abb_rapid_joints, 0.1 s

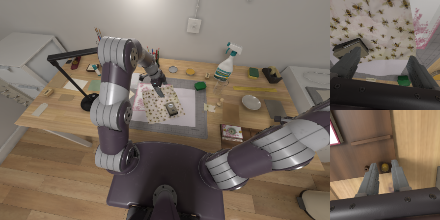R joints 59 40 19 76 0 45 33, 306 -591 33, 0 0 -100, 100 -3 0, 28. L joints -4 36 6 94 30 45 -112, 499 79 92, 1 -35 -94, 100 -6 3, 94. Torso joints 580. Base. Camera 8 6 689, 49 6 -87, 13 -99 0
T_ROB_R: MoveAbsJ [58.6,40.0,19.1,76.4,0.0,44.6,32.8], vmax, fine, tool0;
T_ROB_R: g_MoveTo 28.3;
T_ROB_L: MoveAbsJ [-3.9,36.4,5.9,94.4,29.8,45.3,-111.6], vmax, fine, tool0;
T_ROB_L: g_MoveTo 94.0;
Set_torso [580.0];
Set_base [0.0,0.0,0.0];

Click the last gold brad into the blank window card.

T_ROB_R: MoveAbsJ [58.5,39.8,19.2,76.6,-0.1,44.3,33.0], vmax, fine, tool0;
